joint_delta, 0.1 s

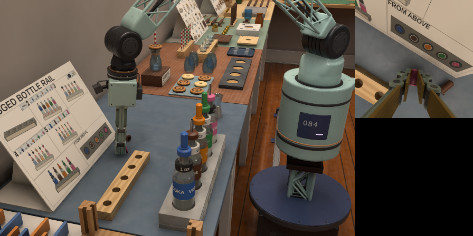R joints 43 48 84 -3 43 -155, 699 -636 27, 4 -8 -100, -91 -40 0, 16. Torso joints 21. Base. Camera 1703 -175 665, -87 -23 -44, -26 97 0

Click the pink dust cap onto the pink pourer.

R500495499500506500491 B500500500
